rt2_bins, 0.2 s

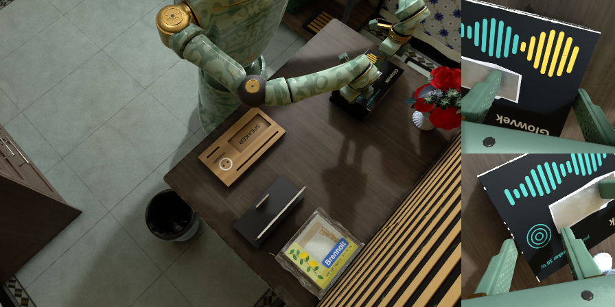R 548 166 859, -3 37 -93, -7 93 37, 50. L 499 309 843, 5 -19 -98, -24 95 -19, 80. Base. Camera 850 -460 1857, -34 15 -93, 55 83 -6

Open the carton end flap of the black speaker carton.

0 128 129 126 128 128 128 140 128 128 128 128 128 128 70 128 128 128
